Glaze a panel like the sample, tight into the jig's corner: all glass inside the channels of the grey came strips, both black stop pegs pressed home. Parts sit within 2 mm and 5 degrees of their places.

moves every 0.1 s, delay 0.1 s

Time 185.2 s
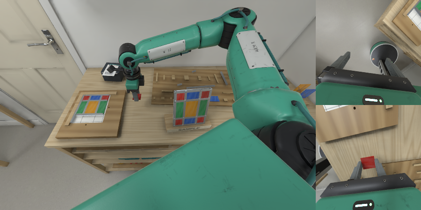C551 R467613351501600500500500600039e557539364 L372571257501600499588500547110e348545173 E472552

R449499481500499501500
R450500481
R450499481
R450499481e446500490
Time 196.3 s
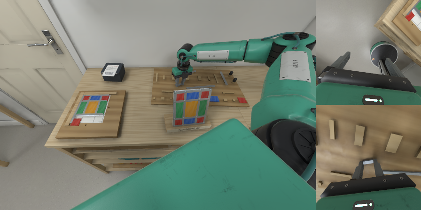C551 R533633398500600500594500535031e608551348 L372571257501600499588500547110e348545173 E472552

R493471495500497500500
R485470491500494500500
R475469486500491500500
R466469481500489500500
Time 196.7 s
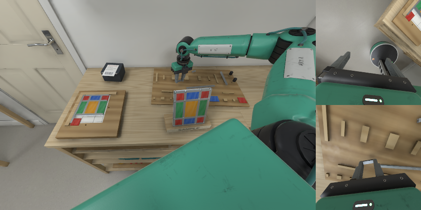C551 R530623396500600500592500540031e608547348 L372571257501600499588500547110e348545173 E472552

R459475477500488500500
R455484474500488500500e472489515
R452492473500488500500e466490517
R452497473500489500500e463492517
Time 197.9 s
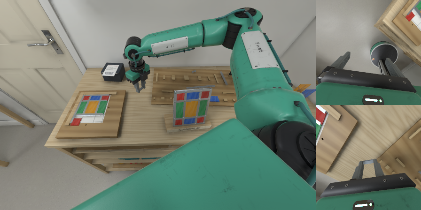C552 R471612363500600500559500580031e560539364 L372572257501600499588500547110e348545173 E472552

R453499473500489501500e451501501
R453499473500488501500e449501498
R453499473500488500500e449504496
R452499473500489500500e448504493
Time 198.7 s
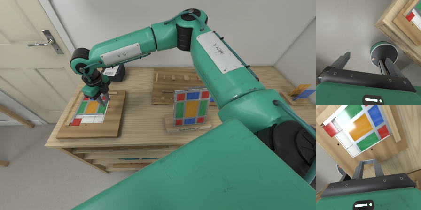C551 R433613342501600500531500595031e523540360 L372572257501600499588500547110e349545173 E472552

R456512475501489501500
R460519477501489501500
R468523481500488501500
R476522486500488501500
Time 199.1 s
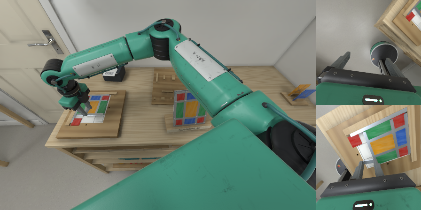C551 R414617331500600500515500599031e504545352 L372572257501600499588500547110e349545173 E472552

R484516491500489501500
R490509494500490500500
R497504497500493500500
hold
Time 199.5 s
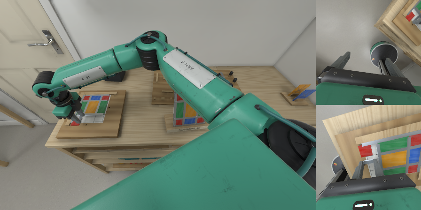C551 R405625326500600499498501600031e495551347 L372572258501600499588500547110e349545173 E472552

hold
hold
hold
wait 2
R502499500
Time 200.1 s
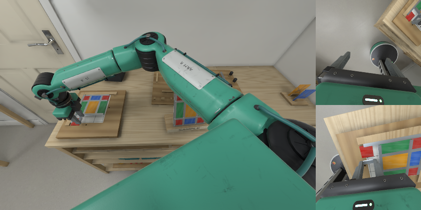C551 R406625326500600500496500600031e495551347 L372572258501600499588500547110e349545173 E472552

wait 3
R502503499
R502507499
R502509500
R502508500501500501500
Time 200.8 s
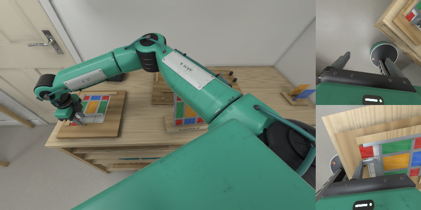C551 R406627326500600500497500600031e495552348 L372572258501600499588500547110e349545173 E472552

R502506499
R501505499
hold
hold
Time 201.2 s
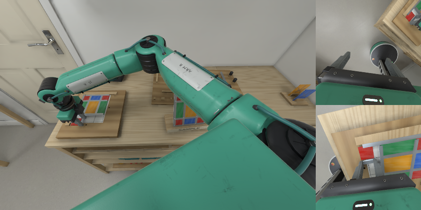C551 R406630326499600500496500600031e495553348 L372572258501600499588500547110e349545173 E472552

R501500500500500500500
hold
R502500500500500500510
R502500500500500500505
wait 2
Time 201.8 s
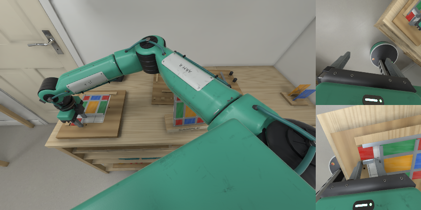C551 R406630326500600500496500600037e495554348 L372572258501600499588500547110e349545173 E472552

hold
hold
R501488499
R503477500
R510473505
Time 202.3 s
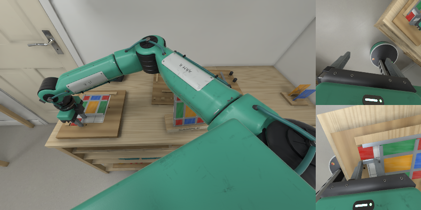C551 R406629326500600500496500600036e495553348 L372572258501600499588500547110e349545173 E472552

R520475510
R531475516
R540476521500501500500
R547481524
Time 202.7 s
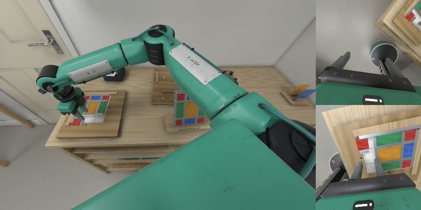C551 R413618330500600500496500600036e503546352 L372572258501600499588500547110e349545173 E472552

R550488525e546488518
R552494526
R552497525
R553500524
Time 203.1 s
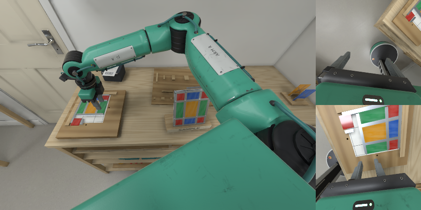C551 R433613341499600501497499600036e523541360 L372571257501600499588500547110e349545173 E472552

R554500522500501500500
R555500521
R555499519
R555499518e552498499
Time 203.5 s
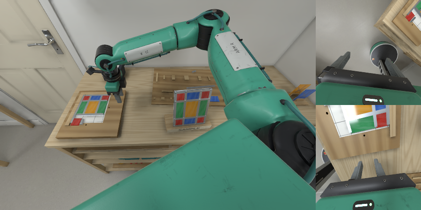C551 R455613351499600501498499600036e547541364 L372571257501600499588500547110e349545173 E472552

R555499516500501499500
R556499515
R557500514
R557499513
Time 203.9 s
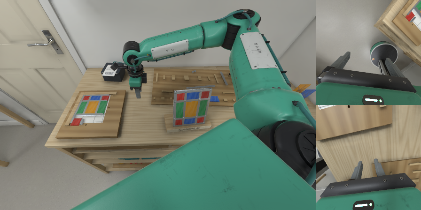C551 R480613359499600501499499600036e576541362 L372571257501600499588500547110e348545173 E472552

R557499512e554502483
R557499511e552503480
R557500510500501499500e552506477
R558500509e549507474
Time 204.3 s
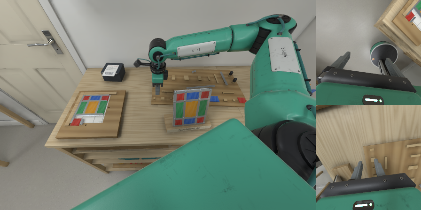C551 R501613364499600501499499600036e593542356 L372572257501600499588500547110e348545173 E472552

R558500508
R558499507500501500500
R557499505
R557499502
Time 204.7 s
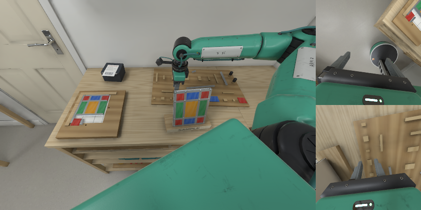C551 R525613368499600500500500600036e615546343 L372572257501600499588500547110e348545173 E472552

R558499499
R558500498
R558502497500501499500
R556507496
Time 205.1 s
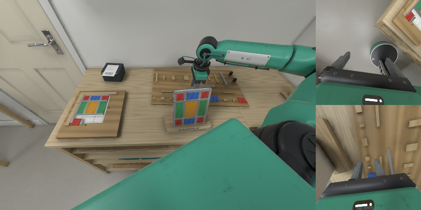C551 R548613368499600500500500600036e632553325 L372572258501600499588500547110e348545173 E472552

R554511496
R547513497
R538512498e512510472
R526510498500501499500e508508481
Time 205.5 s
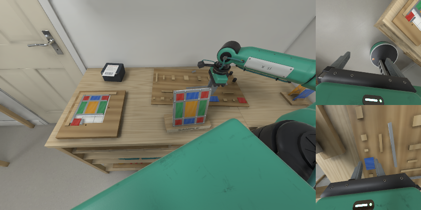C551 R570617367499600500501500600036e643558308 L371571258501600499588500547110e348545173 E472552

R516506498e504506489
R507502499
R502500499
hold
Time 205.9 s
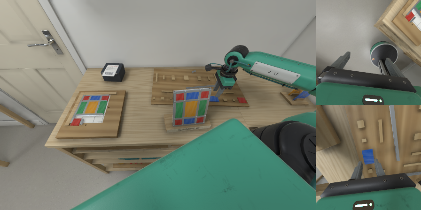C551 R578620367500600500502500600036e645561302 L371572258501600499588500547110e348545173 E472552

R500499499
hold
hold
hold
R499500499
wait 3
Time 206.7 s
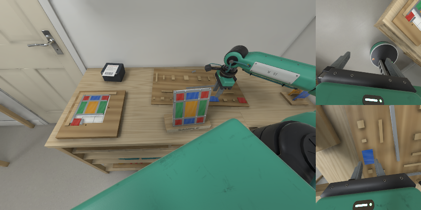C551 R578620367500600500502500600036e645560302 L371572258501600499588500547110e348545173 E472552

R501508499500500501514
R501517499
R501521499
R501519499
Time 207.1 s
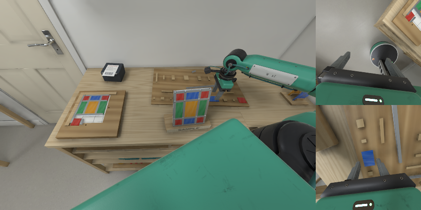C551 R578626367499600500502500600050e645560302 L371571258501600499588500547110e348545173 E472552

R501515499
R500511499
R500506499
hold
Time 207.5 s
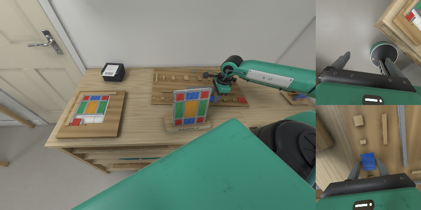C551 R578632367499600500502500600050e645560303 L371571258501600499588500547110e348545173 E472552

R500499499
hold
R500499499500500500482
hold
hold
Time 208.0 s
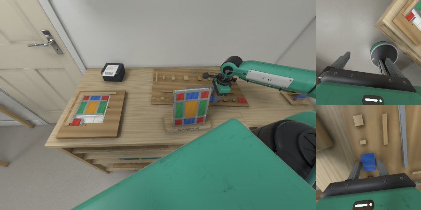C551 R578632367499600500502500600039e645560303 L371571258501600499588500547110e348545173 E472552

hold
hold
R500499499500500500490
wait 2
R500488499
R499478499
R492472500
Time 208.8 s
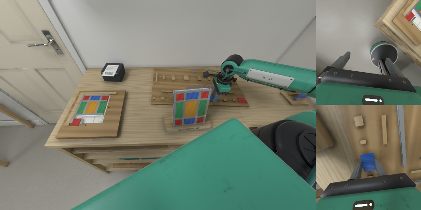C551 R578629367499600500502500600039e645560303 L371571258501600499588500547110e348545173 E472552

R482473501
R469472501
R459473501
R451479502
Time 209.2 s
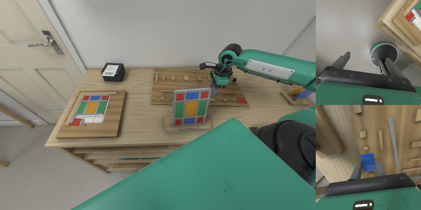C551 R568617367499600500502500600039e643558307 L371571258501600499588500547110e348545173 E472552

R447487503
R445494501500499500500e468483545
R444498500
R444498499
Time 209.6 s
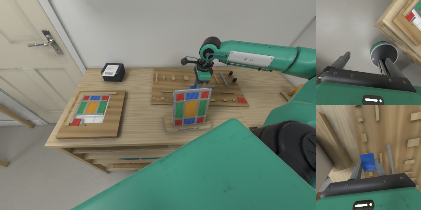C551 R546613368500600500501500600039e632553325 L371572258501600499588500547110e348545173 E472552

R445500496
R445499495500499501500e457487538
R445499494e455486535
R444499492
